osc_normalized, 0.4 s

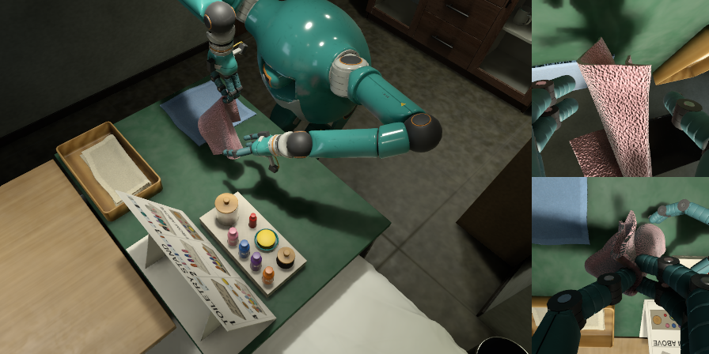R 421 47 275, 0 0 -100, -6 100 0, 0, tips 0 5 141, 12 21 146, -12 20 146. L 435 125 122, 24 -79 -57, 96 9 28, 80, tips 0 49 145, 12 -48 147, -12 -48 147. Base. Camera 942 719 1057, -43 -40 -81, -73 68 5

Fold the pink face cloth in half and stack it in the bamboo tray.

[0.000, 0.000, 0.000, 0.000, 0.000, 0.000, 1.00, 0.000, 0.000, 0.000, 0.000, 0.000, 0.000, 0.000, 0.000, 0.000, 0.000, 0.000, 0.000, 0.000, 0.000, 0.000, -0.27, 0.000, 0.000, 0.000, 0.000, 0.000, 0.000, 0.000, 0.000, 0.000, 0.000, 0.000, 0.000]
